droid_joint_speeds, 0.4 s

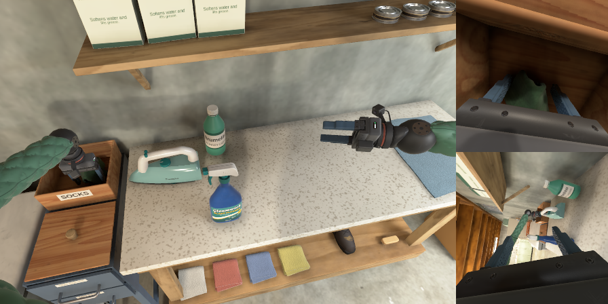R joints 90 68 -101 135 153 0 173, 612 -91 316, 36 92 -14, 36 -28 -89, 80. L joints 86 69 -106 77 93 -69 12, 778 709 12, 0 -1 -100, -8 100 -1, 80. Torso joints 758. Base. Camera 124 222 804, 68 -6 -73, -11 -99 -2

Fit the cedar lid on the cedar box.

[0.00, 0.00, 0.00, 0.00, 0.00, 0.00, 0.00, 0.28, 0.10, 0.06, 0.08, 0.08, -0.03, -0.17, 0.03, 0.27, 0.000, 0.000, 0.000, 0.000]
